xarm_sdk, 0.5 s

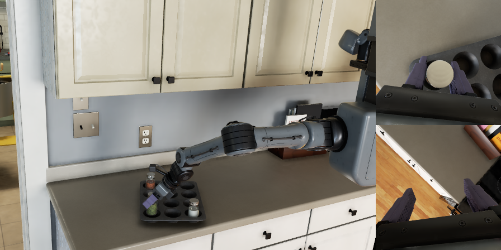R 274 -359 434, 42 33 -85, 86 -45 25, 94. L 313 761 82, 38 48 -79, 79 -62 0, 43. Base. Camera -1092 1113 887, 90 -31 -31, -31 -95 6
right.set_servo_cartesian([274.1, -358.8, 434.0, 163.6, -27.8, 70.3])
right.set_gripper_position(850)
left.set_servo_cartesian([313.3, 760.9, 82.1, -180.0, -37.9, 52.0])
left.set_gripper_position(393)
base.move(0.0, 0.0, 0.0)

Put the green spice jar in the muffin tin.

right.set_servo_cartesian([274.1, -358.8, 434.1, 163.6, -27.9, 70.3])
left.set_servo_cartesian([312.5, 761.0, 55.6, -179.9, -37.9, 52.0])
left.set_gripper_position(311)
